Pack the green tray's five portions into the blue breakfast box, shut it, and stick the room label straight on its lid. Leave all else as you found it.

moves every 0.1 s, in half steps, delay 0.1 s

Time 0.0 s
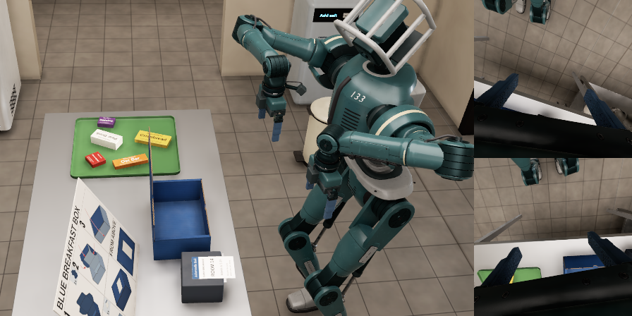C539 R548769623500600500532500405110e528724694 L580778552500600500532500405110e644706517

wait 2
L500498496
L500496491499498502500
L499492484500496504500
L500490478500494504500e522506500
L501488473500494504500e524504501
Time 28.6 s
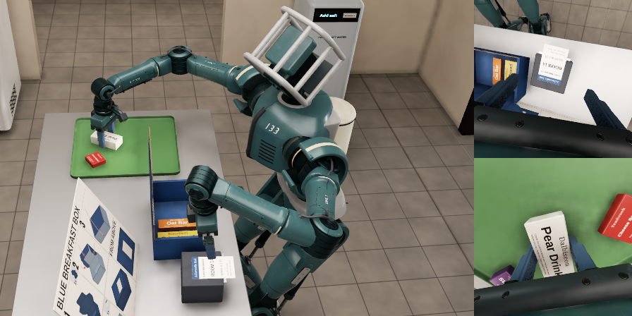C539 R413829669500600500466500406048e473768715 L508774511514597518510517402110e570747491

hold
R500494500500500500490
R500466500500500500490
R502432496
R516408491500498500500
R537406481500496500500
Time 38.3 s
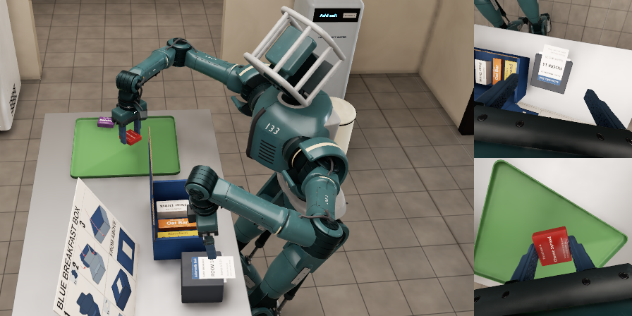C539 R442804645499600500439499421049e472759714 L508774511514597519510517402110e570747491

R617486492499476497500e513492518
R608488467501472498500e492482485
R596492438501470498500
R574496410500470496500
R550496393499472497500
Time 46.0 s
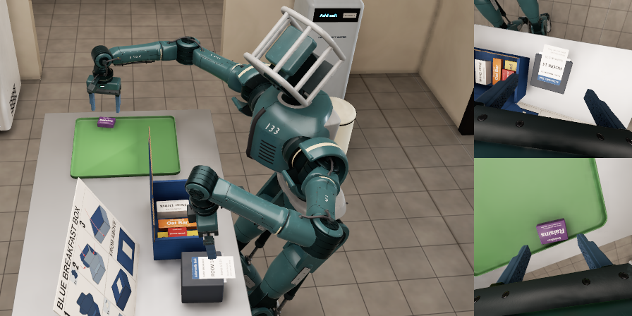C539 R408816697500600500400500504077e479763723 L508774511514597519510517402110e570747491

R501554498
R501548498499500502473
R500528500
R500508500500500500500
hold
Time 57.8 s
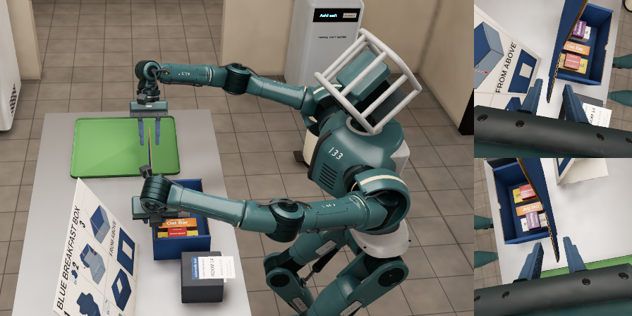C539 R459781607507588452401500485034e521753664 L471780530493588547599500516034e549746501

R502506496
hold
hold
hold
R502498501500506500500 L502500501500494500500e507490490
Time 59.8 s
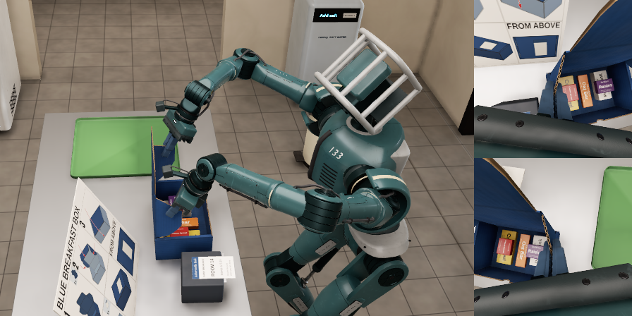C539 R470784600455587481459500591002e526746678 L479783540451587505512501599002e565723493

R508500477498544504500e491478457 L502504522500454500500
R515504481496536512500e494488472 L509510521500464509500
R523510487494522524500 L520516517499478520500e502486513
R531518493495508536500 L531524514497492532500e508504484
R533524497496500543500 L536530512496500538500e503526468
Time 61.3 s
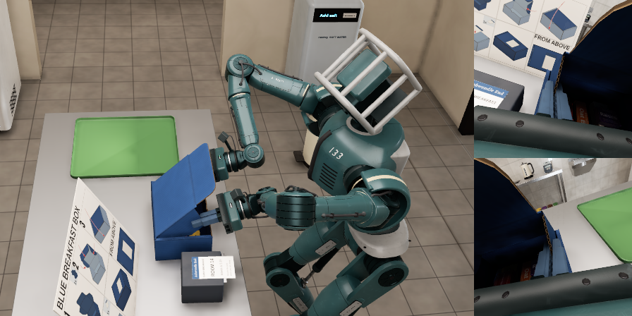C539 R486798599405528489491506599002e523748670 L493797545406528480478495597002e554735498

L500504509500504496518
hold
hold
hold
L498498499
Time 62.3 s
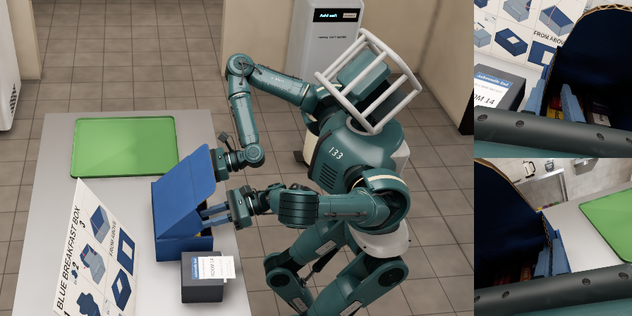C539 R486798598405528488489506599002e523747670 L501795547407533483480494598028e557732497

L528492465532510451506e614508391
L519494465535512446500e615526398
L516490465537512447505e598542421
L510486472538512450500e572544445
L507488479538512450500
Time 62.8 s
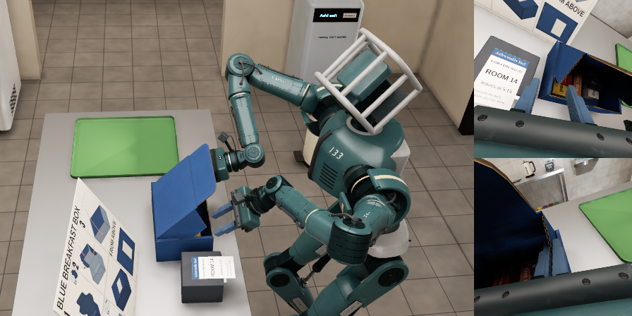C539 R486798598405528488489506599002e523747670 L509792539430571506482474595046e584734472

L500486491545512454500
L499486502552510462500
L497488505555508468500
L496486507557506469500
L495484509559506470500
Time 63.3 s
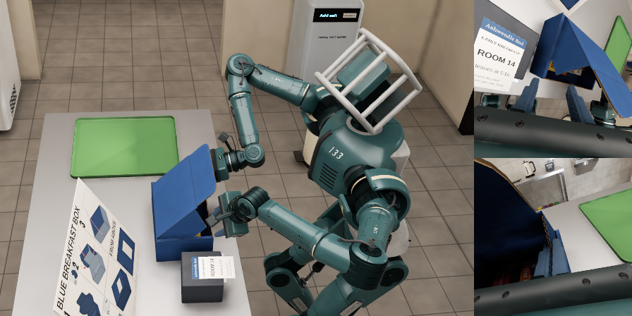C539 R486798598405528488489506599002e523747670 L510788537466579551474440575046e590746465

L493482510559506470500
L490480511557508469500
L489478512557508469500
L488476510557506469500
L488476510560506468500
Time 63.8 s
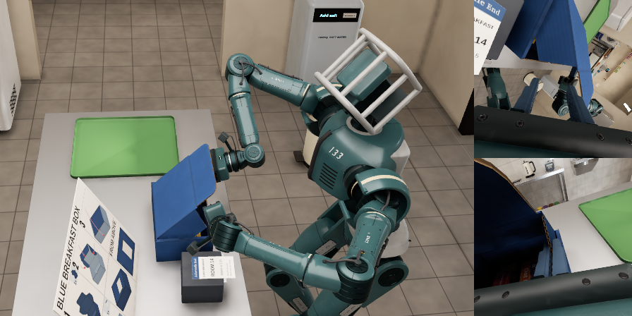C539 R486798598405528488489506599002e523747670 L508783539487551585459419542046e586754466

L488476510559506470500
L488476510557508469500
L488476510557508469500
L490478511554506470500e474538516
L490478524541504479500
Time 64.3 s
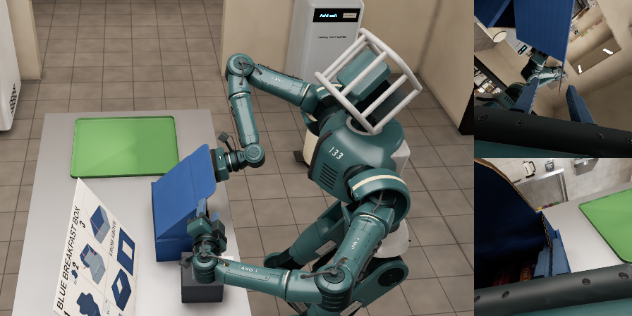C539 R486798598405528488489506599002e523747670 L505777542501501600437423501046e577766469

L490480545
L493484557
L497488557500500500460
L501494541500500500460
L501498516500500500460
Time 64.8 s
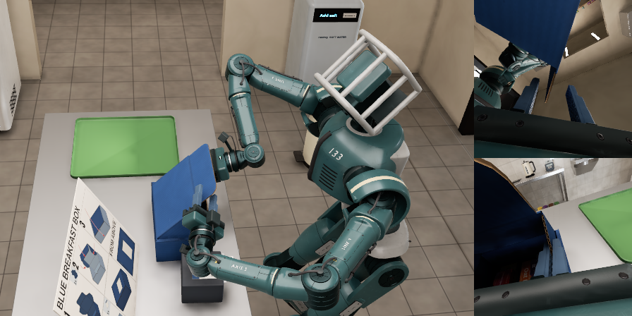C539 R486798598405528488489506599002e523747670 L503771555502483598430430489037e571770473

L499500502500500500467
hold
hold
hold
hold
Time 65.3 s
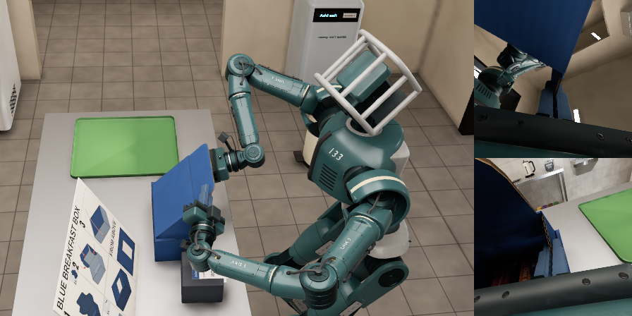C539 R486798598405529488489505599002e523747670 L503772555503483598430430489002e571770473

L500498500500498500500
hold
hold
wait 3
L497498501
hold
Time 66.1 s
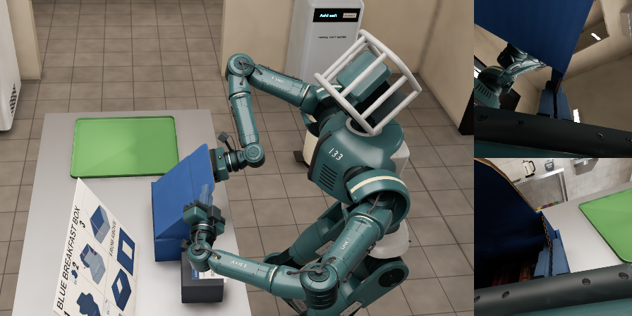C539 R486798598405529488489505599002e523747670 L503771555502483598429430490002e571770473

hold
R497504501501500498518
hold
hold
R498500499502502501500
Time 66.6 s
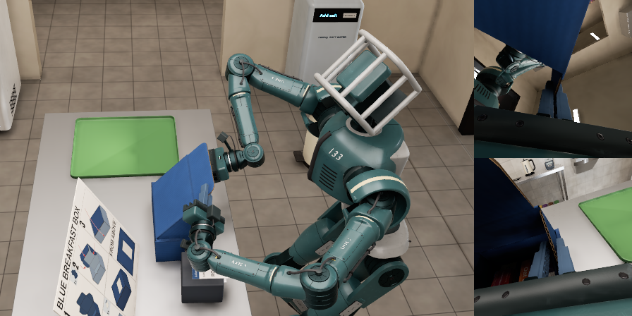C539 R486798598405530488489506599018e524747670 L503771555502482598430430489002e571770473

hold
R517494502
R546486506500500500511e500488496
R554482517499492493500
R540488528499478481519
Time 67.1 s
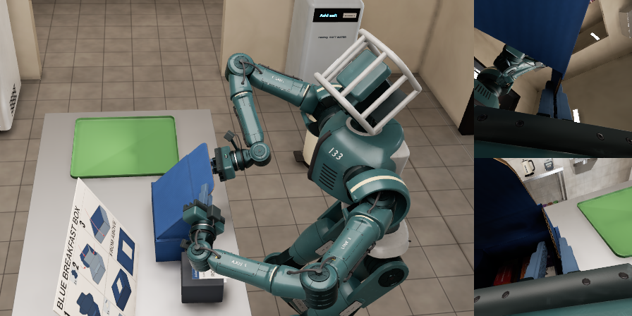C539 R494796600406531486487505599031e524745672 L503771555502483598430430489002e571769473

R518496539499466472500
R500500543498456465500
R494502542497454462510e606514646
R492502537495456466500e597522612
R490502531496460469511e575508569
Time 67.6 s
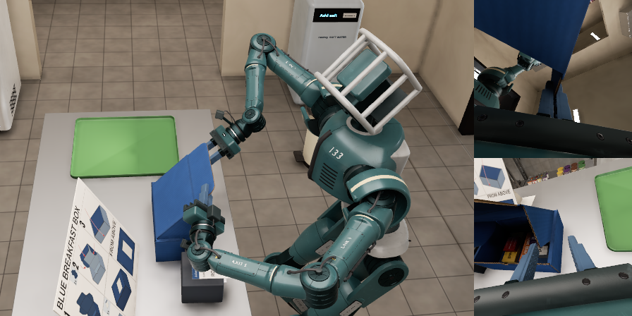C539 R495796610427554457458514590051e542744702 L503771555502483598430430489002e571769473

R488500523494466472500
R487498516493470478500e526496516
R487502511497472480500e508504506
R482504509492474480510e499522506
R471508498478474482500e486548501
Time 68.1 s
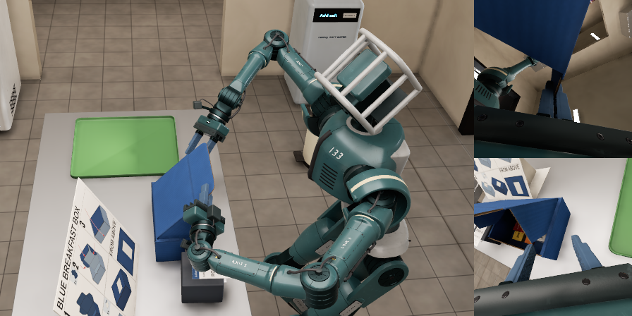C539 R492796615457565438439530573065e554745712 L503771555502483598430430489002e571769473

R462510496468474483510e481568501
R451512490462474482500e466578487 L502506501497500510500
R442514476458470480500e446576465 L506512501496500525500
R437514469457470479510 L508516502495500536500
R437512469458472480500 L511518501494500542500
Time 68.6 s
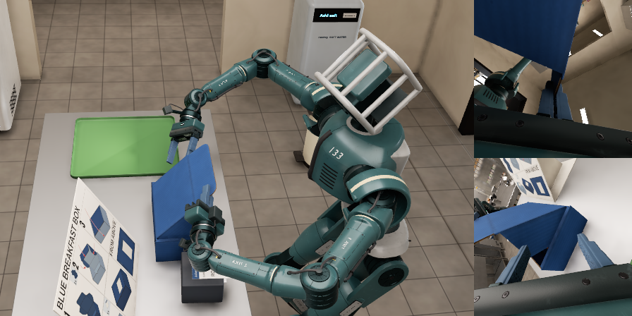C539 R479799611487545412432561541084e546762709 L504773556504485599439422490002e571769473

R442510474459474483511 L511520501493500544500
R453508478466480487500 L508516502493500539500
R462508482474484489500 L504512500495500531500
R467506485479486489500 L504512500495500527500
R469506486479486489500 L504512500495500527500
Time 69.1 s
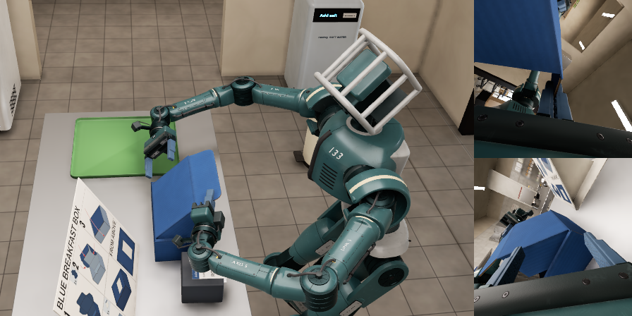C539 R466801605512515402437578505099e530778687 L506777556508492599467406495002e571771473

R477504470482488491500 L504514500494500533500
R490506445489494494500 L504520500492500545500
R502504427 L504524500492500554500e500502500
R510504421500500500500 L502526501491500556500e500500500
R520506436500500504500 L500526500491500556500
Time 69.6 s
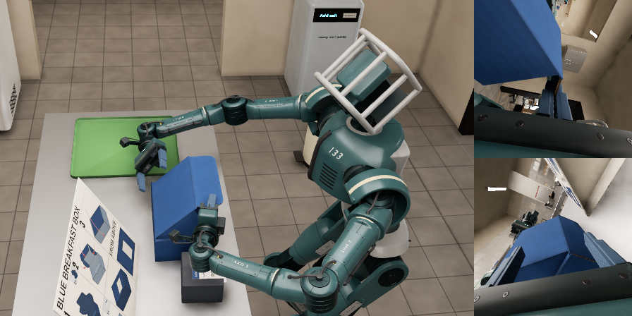C539 R463802590520503402442581491099e523784664 L507783556509502600510400501002e572773473

R531508467498500512500 L498526499491500556500
R528506494497500514500 L496524500492500554500
L492522498492500554500
R504502500501500503500 L488522498491498556500
L486522497491496556500
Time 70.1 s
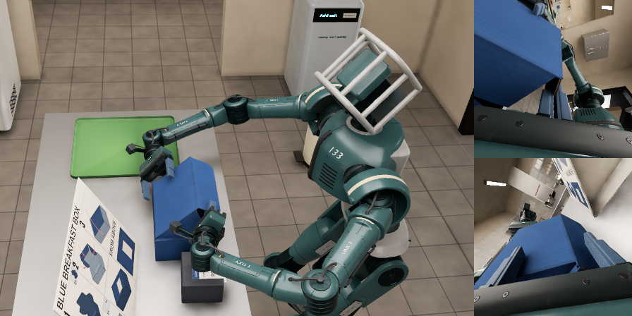C539 R468803585520503402436576490099e524785669 L506789556507513599553415508002e572775473

L488520498493496553500
L488516498493498544500e506502497
L489510499495498531500e504498497
R500500500
hold
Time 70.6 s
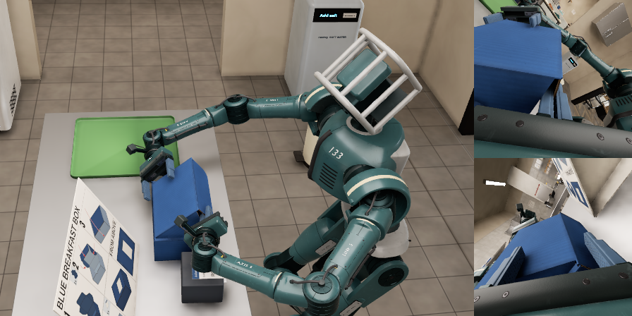C539 R469803585520503402436576490099e524785670 L504793556501520598580441512002e573776473

L497496501500496504500
hold
hold
L503492499504498484500
L509486500507498465500
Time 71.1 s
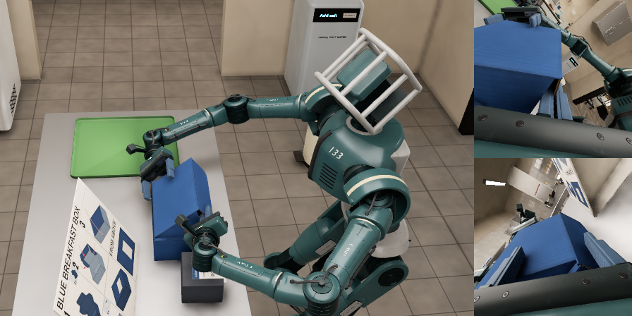C539 R468803585519504402436576490099e524785670 L504793556501519598577438511002e573776473

L515480501508498450500
L516478499509498439522
L514478494510498438500
L511478483508498441513
L511480463499496463500
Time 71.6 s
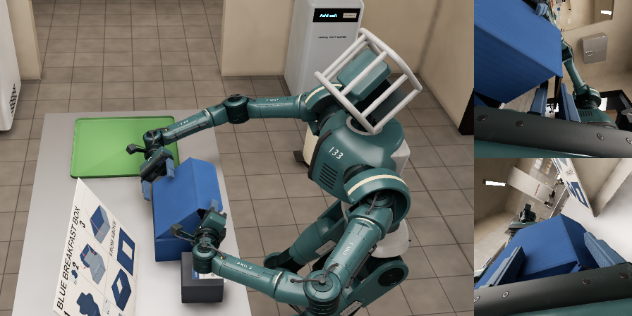C539 R469803585519504402436576490100e524785670 L508788555507510599540408506022e573775472

L511480449488494489495
L519480472473488513500e544458471
L527482505459482530494e555446468
L531480523453480538500e557442473
L532478526451480542494
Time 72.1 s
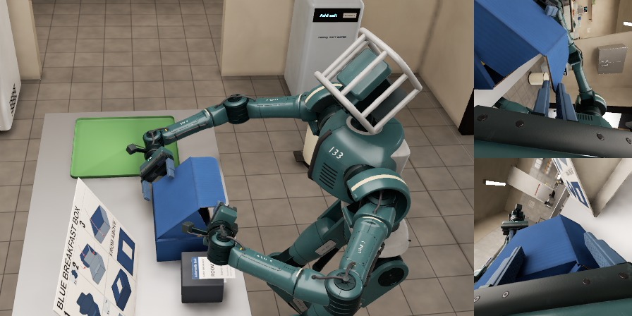C539 R469803585520503402436576490100e524785670 L514782550490536593543417536012e586763465

L527478526452480540494
L523482530453480538495
L518486539455482538500
L511488551457484534500
L496492572465486527500
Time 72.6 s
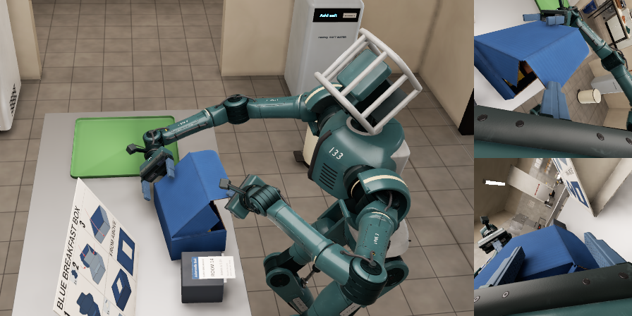C539 R469803585520504402436576490099e524785670 L519777559458562566555460573000e590748465

L479500591475488521500
L471510598477490517500
L469512597477490517500
L465512597479490518500e405448611
L465510592480490517500e419458615
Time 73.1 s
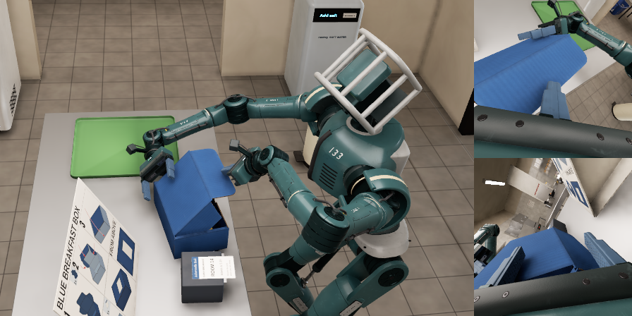C539 R469803585520504402436576490099e524785670 L512779585440565546552488585000e565730488

L472508575485492512500e440472602
L478508554490494511500e461486574
L483520527495496506500e473502542
L486538509e479518518
L485546499
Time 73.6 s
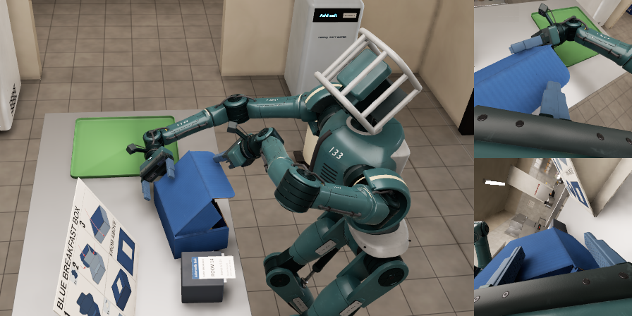C539 R469803585520504402436576490099e524785670 L506784598433564537548500587000e554727506

L483546498
L480544499
R502500501 L477544497
L477542492
R502502501499500502500 L476538490e492520498
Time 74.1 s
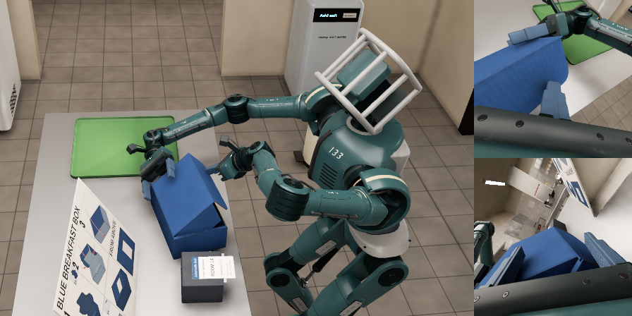C539 R469803585519504402436576490100e525785670 L501794597433564537549500587000e550734506

R504504500497500510500 L475530491
R506508501498500517500 L475524491
R509510500497500523500 L484522496
R511512501497500528500 L496522500
R511514501497500528500 L508518502
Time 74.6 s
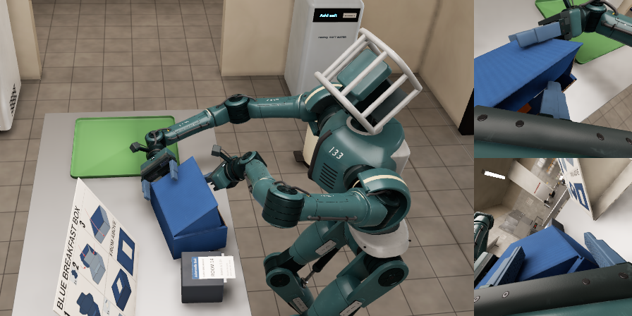C539 R470804586519504402424564488099e526786673 L497802595433565537549500587000e548741506

R511516501497500528500 L512510502
R507516499498500517500 L508504502
hold
hold
R503510499
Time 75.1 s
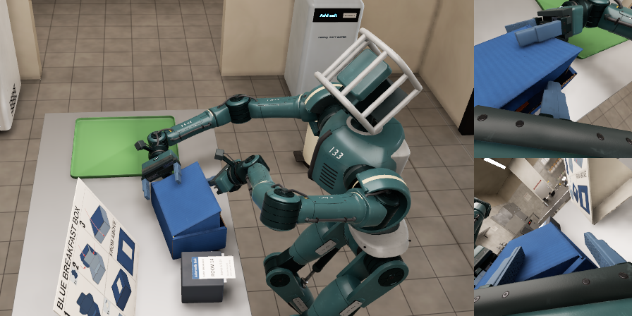C539 R471805586518505402417554487100e526787674 L500805596433565537549500587000e547742506

L499492497
L517480493
R503510499499500506500 L537466486e518472482
R503512499497500514500 L546460481e525464479
R502514501495500522500e502504501 L549462476
R504516500495500527500 L543466457503502499500
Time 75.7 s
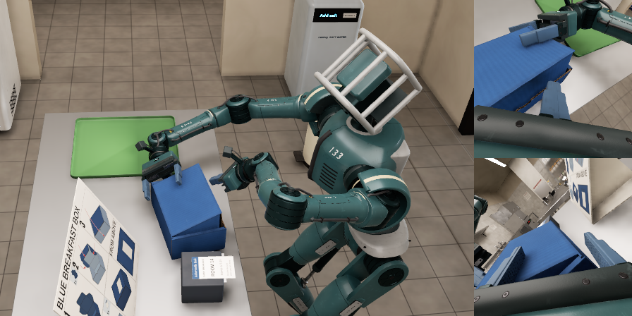C539 R472806586518505402415551487100e527788674 L506799593433564537549500587000e550738503

R503516499497500528500 L535468435507504499500
R503518499498500526500 L525472414512506499500e585506394
R503516499498500526500 L518474401514506499500e609512388
R503514499499500524500 L515476399514506499500e621520399
R503514499498500521500 L514480397513506500500e631528411
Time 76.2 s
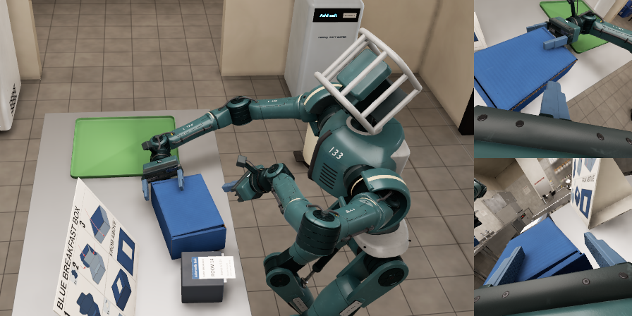C539 R472809586517505402405527485099e528790675 L515790571435561546552492585000e577738474

R503512499500500513500 L517486398513506500500e633542428
L518494397514504499500e635568438
L518506397512504499500
L519516395512504499500
L522522398512506499500
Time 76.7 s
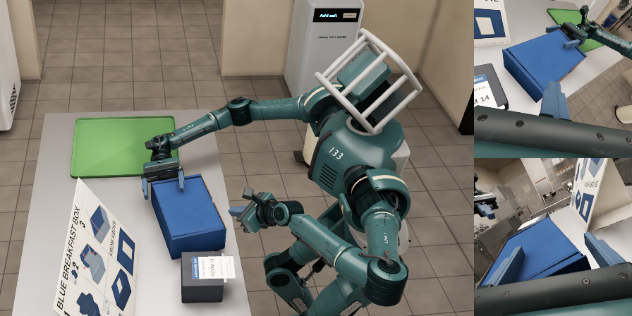C539 R472809586516504401403521485099e528791675 L521789543438555556556481581000e612756460

L525530400512506499500
L525532400511506501500
L525532405509506500500
L520526423507504499500
L514520444505504498500
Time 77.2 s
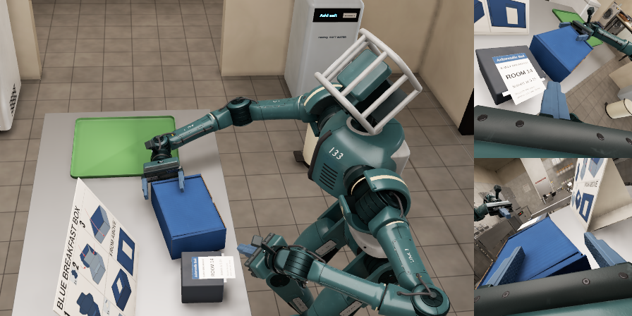C539 R472809586516504401403521485099e528791675 L529797517441548565560472575000e635771462

L507512470
hold
L498500499500500500500
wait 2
L499500502
hold
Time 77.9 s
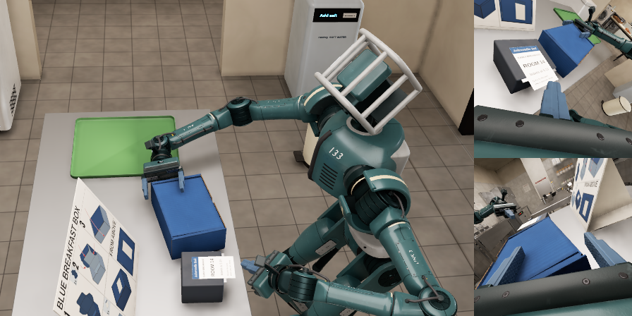C539 R472809586516504401403521485099e528791675 L530799511443547567561470573000e636772462

R501512498504500497500 L500504500505498496510
R495506497506500485500 L498508499515494488506
R490496497508500472500 L498510499528488481508
R486486497506500467500 L498514499538484475500e499484497
R486466501505500473490 L500516500545482470507e496486498
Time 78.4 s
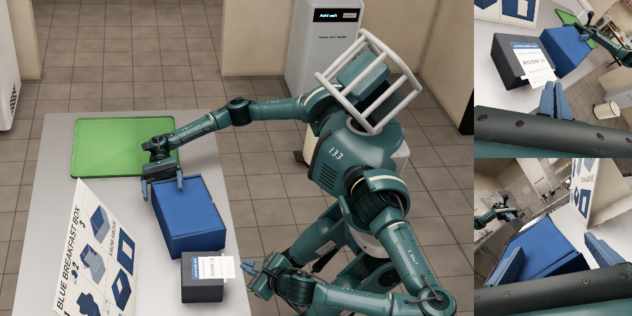C539 R471809586517505402407533486099e527790673 L530800512443544570555457572004e636772462

R482438509503500486500 L499516502545480470500e496490498
R488422510503498499482 L498516499545480470505
R501424503506494510500 L500518500545482470500
R509440496513486523487 L499516497546480468504e495492497
R514468491523478534500 L499516497545480470500e492488498
